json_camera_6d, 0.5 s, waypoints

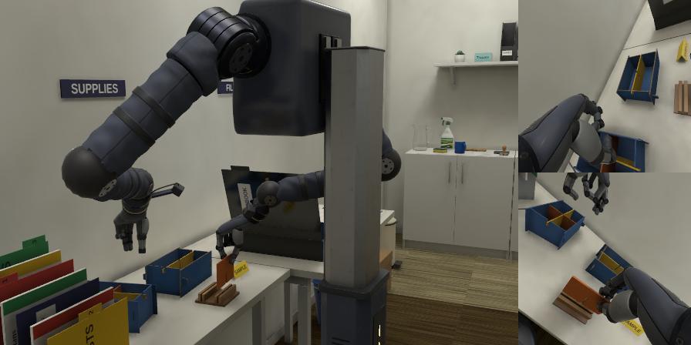R -85 242 1499, -6 99 16, -94 -11 32, 0, tips 15 38 124, 23 51 125, 6 51 125, -9 40 61, -21 39 55. L -309 203 1383, 2 99 16, 41 14 -90, 34, tips 17 -22 107, 20 -35 72, 4 -106 125, -8 -99 124, -21 -39 60. Base. Camera 577, -1 -99 -15
{"right": {"position": [-0.085, 0.242, 1.499], "rotation": [-0.333, 0.135, -0.933, -0.941, -0.106, 0.320], "gripper": 0.000, "thumb": [0.015, 0.038, 0.124], "index": [0.023, 0.051, 0.125], "middle": [0.006, 0.051, 0.125], "ring": [-0.009, 0.040, 0.061], "little": [-0.021, 0.039, 0.055]}, "left": {"position": [-0.309, 0.203, 1.383], "rotation": [0.912, -0.078, 0.402, 0.410, 0.135, -0.902], "gripper": 0.034, "thumb": [0.017, -0.022, 0.107], "index": [0.020, -0.035, 0.072], "middle": [0.004, -0.106, 0.125], "ring": [-0.008, -0.099, 0.124], "little": [-0.021, -0.039, 0.060]}, "base": [0.000, 0.000, 0.000]}

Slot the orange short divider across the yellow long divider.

{"right": {"position": [-0.105, 0.184, 1.503], "rotation": [-0.171, 0.141, -0.975, -0.984, -0.083, 0.161], "gripper": 0.000, "thumb": [0.017, 0.058, 0.117], "index": [0.022, 0.042, 0.121], "middle": [0.005, 0.041, 0.120], "ring": [-0.009, 0.040, 0.058], "little": [-0.021, 0.040, 0.053]}, "left": {"position": [-0.309, 0.203, 1.383], "rotation": [0.912, -0.078, 0.402, 0.410, 0.135, -0.902], "gripper": 0.034, "thumb": [0.016, -0.022, 0.106], "index": [0.020, -0.035, 0.072], "middle": [0.004, -0.107, 0.125], "ring": [-0.008, -0.100, 0.123], "little": [-0.021, -0.039, 0.060]}, "base": [0.000, 0.000, 0.000]}
